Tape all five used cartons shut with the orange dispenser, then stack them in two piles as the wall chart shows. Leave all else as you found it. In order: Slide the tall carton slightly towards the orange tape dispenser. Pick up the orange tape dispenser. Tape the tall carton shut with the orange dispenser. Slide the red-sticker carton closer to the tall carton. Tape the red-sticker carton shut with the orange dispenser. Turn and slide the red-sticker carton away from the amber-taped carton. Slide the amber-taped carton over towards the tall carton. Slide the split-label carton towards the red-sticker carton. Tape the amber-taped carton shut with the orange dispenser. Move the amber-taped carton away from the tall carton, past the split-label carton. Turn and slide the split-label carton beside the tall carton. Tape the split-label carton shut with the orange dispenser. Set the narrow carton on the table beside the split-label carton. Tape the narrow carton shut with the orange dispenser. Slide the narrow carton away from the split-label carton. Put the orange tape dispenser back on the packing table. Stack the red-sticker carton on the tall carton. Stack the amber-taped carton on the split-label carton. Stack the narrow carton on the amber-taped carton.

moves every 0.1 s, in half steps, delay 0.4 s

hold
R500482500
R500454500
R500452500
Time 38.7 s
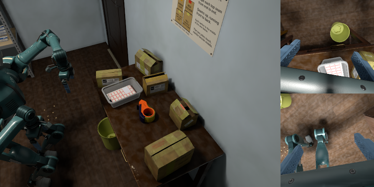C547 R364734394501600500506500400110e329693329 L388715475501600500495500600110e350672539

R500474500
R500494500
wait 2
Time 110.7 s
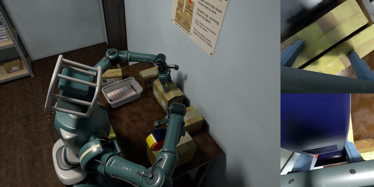C547 R533721386501600500458500591057e509675315 L541747500529595489465500406099e451696517

L459516417499550503500
L458514416499550503500e500500500
L458514416502552504500
L457514416502552504500
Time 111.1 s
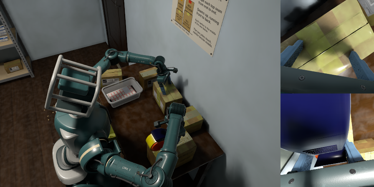C547 R533721386501600500458500591057e509675315 L538747493528595485450500413099e449696519

L456514414499552503500
L458514416499552503500
L458514416499552503500
L458514414499552503500
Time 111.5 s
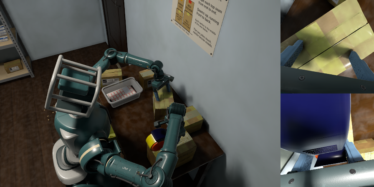C547 R533721386501600500458500591057e509675315 L531747478522595477427501432099e449695518

L458514414499552503500
L458514416499552503500
L465514417499552503500
L475514415499552503500
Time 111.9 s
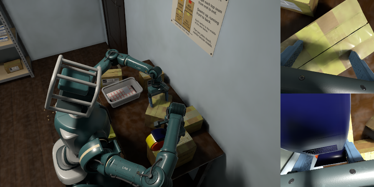C547 R533721386501600500458500591057e509675315 L522748460511595471406501466099e453696516

L493514414501550502500e552504442
L506514415501550502500
L514512429499542503500
L515512448499530503500
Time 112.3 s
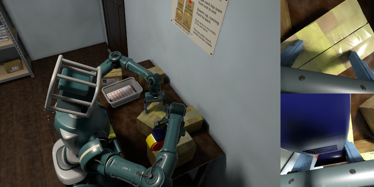C547 R533721386501600500458500591057e509675315 L515748443500595469400501500099e460697509

L507514471499518503500
L501514487
hold
hold
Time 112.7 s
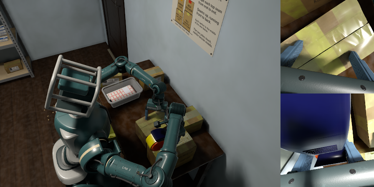C547 R533721386501600500458500591057e509675315 L516748430492595471404500528099e468697499

R487502510501468502500 L498488496
R474502522501436502500 L497460497501502502497
R466504527500420500500 L494430500498496501500
R464502528502422499500 L482418508496488500470
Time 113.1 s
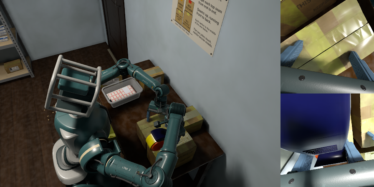C547 R532721386501600500458500591057e509675315 L517748426490595471406500535099e470698495

R464504528502422499500e508498514 L453436522487468499500
R466504527501422502500e507494517 L424464531480448500460
R464504528500420500500 L408492540477438501461
R466502527500422500500 L408516540477438501460e388510605
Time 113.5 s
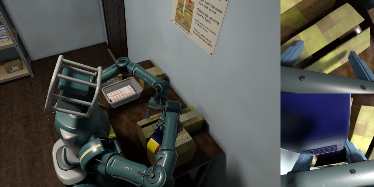C547 R527722390501600500423500564057e510675317 L516738426489595470406500533092e470695495

R466504527500422500500 L410540539477438501460
R466504527500422500500 L418550536479444502463
R466504527499420498500 L445538523486466502500
R465504525499422498500e511498526
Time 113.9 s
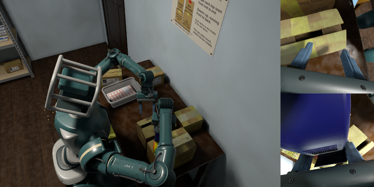C547 R519723396501600501400501506057e513675321 L499733434506589455400503492052e449692518

R467504525499422498500e509496527
R468504526499422498500e512500528 L502500499501500502500
R466502527499422498500e513502531
R466504527499422498500e513502531
